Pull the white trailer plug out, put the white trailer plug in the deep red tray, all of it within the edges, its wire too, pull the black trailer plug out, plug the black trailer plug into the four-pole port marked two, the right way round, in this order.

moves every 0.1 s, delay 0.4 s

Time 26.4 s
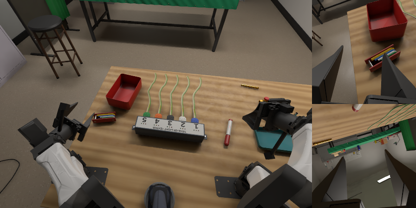C552 R592629339472545585404485476075 L427629347524535591584539463075

hold
L502501500500501502500
L504502501499502505500
L510502502499505510500
L515501503498508516500
L520500504499511521500
L523500504499512523500
L525500504500513525500
L524500504500513525500
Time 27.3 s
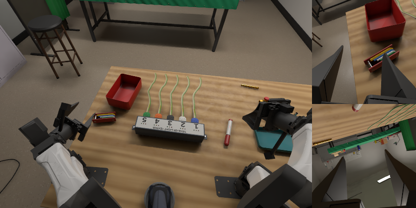C552 R592629339472545585404485476075 L429629347526536590581542460075

L524500504500513525500
L524500505501513525500
L525501505501514525500
L525502505501514525500
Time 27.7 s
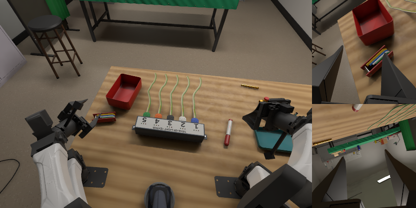C552 R592629339472545585404485476075 L438627348532540586564557449075

L525501505502514525500
L526501505503515525497
L526501505503515525500
L526501505503515525500
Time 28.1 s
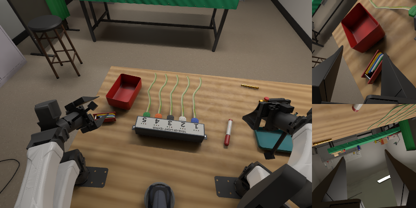C552 R592629339472545585404485476075 L448626349538546580541569440075

L526501505503516525500
L527502505503516525500
L527503504503516525500
L527505502502517525496
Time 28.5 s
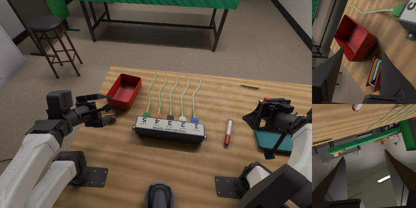C552 R592629339472545585404485476075 L459625349543554572514575436072

L526506501502517525500
L525507500501517525500
L525508499501517525500
L523509499501518525497
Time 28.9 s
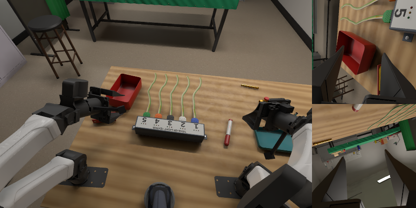C552 R592629339472545585404485476075 L469624350544561566486577438069

L522510499501518526500
L522510499501518526500
L522509499501519526500
L521510499501519526496
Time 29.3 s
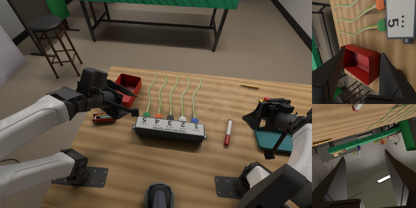C552 R592629339472545585404485476075 L478624350543568559463573443068

L520510499501519526500
L519510498500519526500
L518509497500519526500
L517509497500519527496
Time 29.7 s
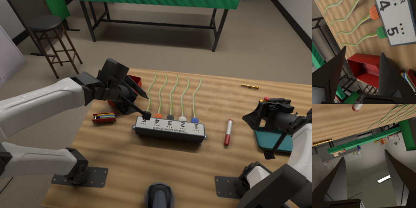C552 R592629339472545585404485476075 L489626351537577552436562455061

L516508497500520527500
L516508498500520527500
L516507498500520527500
L516507498500520527496
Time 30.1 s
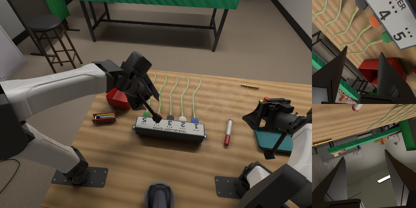C552 R592629339472545585404485476075 L497627351531583547419549467061

L517508498500520527500
L520510498499520527500
L526517499499519524500
L534526501498517521500
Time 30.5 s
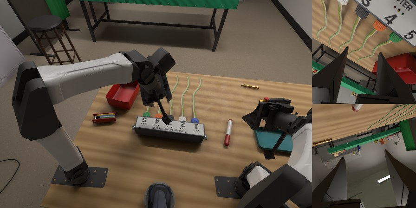C552 R592629339472545585404485476075 L507627352522588543406531484057

L534531502497513515500
L531530503
L520523502498504505500
hold
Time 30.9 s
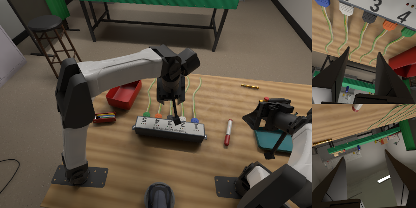C552 R592629339472545585404485476075 L518629353512591541401512502053

hold
hold
L501502500
L508507500500499496500
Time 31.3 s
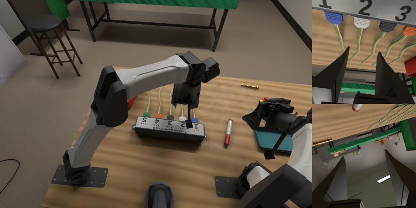C552 R592629339472545585404485476075 L529638354507592538401502513053

L516514499500498491500
L517524497500497490500
L518527496500497489500
L515527496500497491500
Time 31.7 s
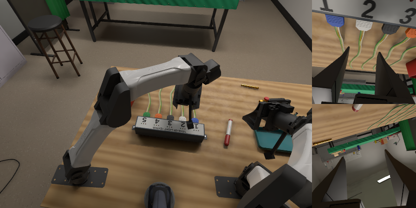C552 R592629339472545585404485476075 L530639354506593537401501513053

L509526497500498495500
L505519497500499497500
L502513498499499499500
L501507499
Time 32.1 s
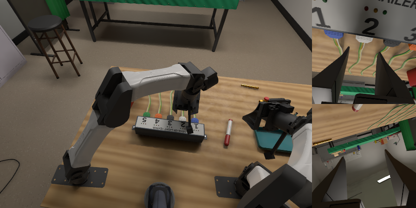C552 R592629339472545585404485476075 L531649352508593536401504511053

hold
hold
hold
L503501499500500499460
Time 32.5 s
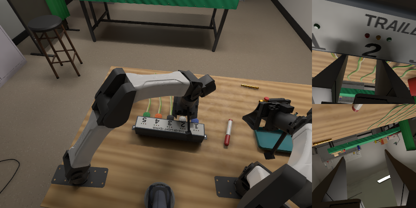C552 R592629339472545585404485476075 L531654351508593535401505510053

L503501499500500499460
L503501499500500499460
L502501500500499499490
L502501500500499499490
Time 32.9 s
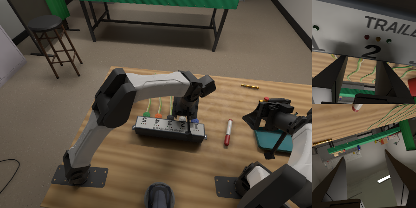C552 R592629339472545585404485476075 L531654351508593535401505510044

L502501500500499499490
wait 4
L506497515506498497500
L511492529512496495500
L515487543518494493500
L520481555524492490500
L523474568530489487500
L526467580536487485500
L528463586540488485500
L529461591542488485500
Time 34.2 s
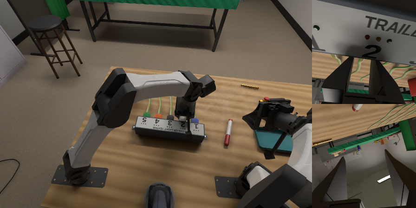C552 R592629339472545585404485476075 L531654352508593536401504510031

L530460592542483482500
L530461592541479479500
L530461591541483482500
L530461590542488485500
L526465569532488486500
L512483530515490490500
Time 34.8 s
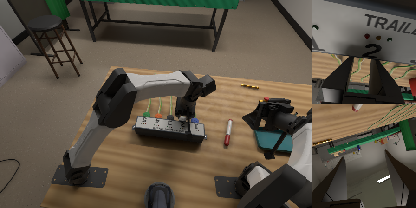C552 R592629339472545585404485476075 L531653354507592537401504510031

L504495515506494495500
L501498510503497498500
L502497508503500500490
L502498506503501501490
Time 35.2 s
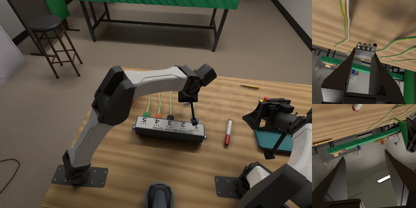C552 R592629339472545585404485476075 L537644375513574566401517500032

L501499504502501501490
hold
hold
hold
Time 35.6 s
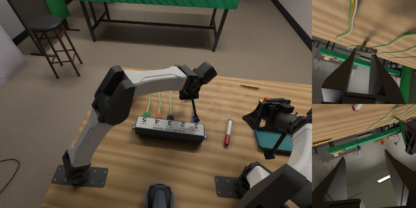C552 R592629339472545585404485476075 L538644377513573568402519498031

L498495498498504500500
L494489492493508500500
L488475487487513498500
L482461482482517497500
L477449479479520495500
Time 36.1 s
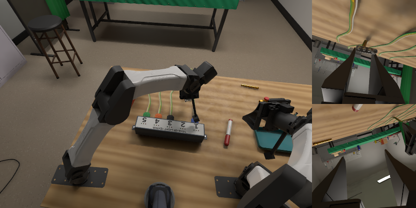C552 R592629339472545585404485476075 L538644377513572568402518499031

L474442477478521495500
L472440478478521494500
L473439480481520494500
L476442485486517494500
